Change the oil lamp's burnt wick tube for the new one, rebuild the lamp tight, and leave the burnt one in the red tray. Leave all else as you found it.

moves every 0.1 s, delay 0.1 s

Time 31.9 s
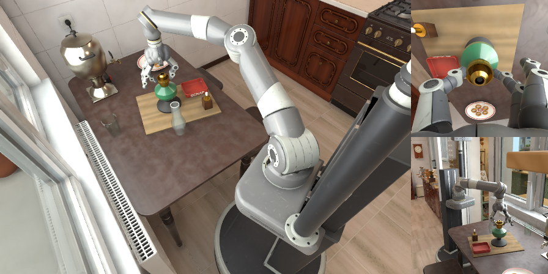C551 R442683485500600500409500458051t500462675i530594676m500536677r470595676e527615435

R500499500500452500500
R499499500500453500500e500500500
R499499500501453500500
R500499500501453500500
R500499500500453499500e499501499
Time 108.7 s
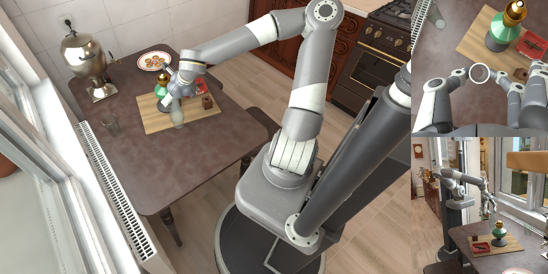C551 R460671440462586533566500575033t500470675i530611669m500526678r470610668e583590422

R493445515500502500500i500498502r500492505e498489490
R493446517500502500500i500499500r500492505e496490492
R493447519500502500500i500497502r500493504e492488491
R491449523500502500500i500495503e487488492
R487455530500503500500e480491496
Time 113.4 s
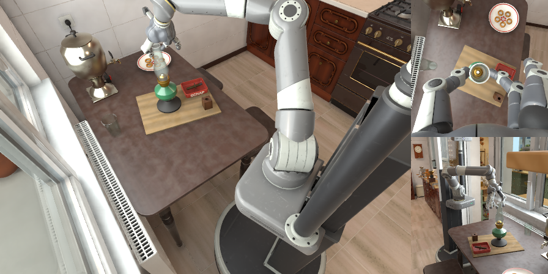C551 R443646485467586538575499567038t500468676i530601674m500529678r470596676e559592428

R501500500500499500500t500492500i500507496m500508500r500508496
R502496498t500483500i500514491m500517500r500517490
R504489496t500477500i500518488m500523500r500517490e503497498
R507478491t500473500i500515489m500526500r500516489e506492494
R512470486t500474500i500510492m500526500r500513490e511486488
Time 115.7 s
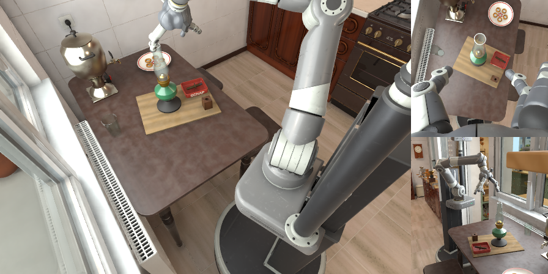C551 R461623465467586538574499567120t500428676i530624657m500570678r470625657e579579413

done
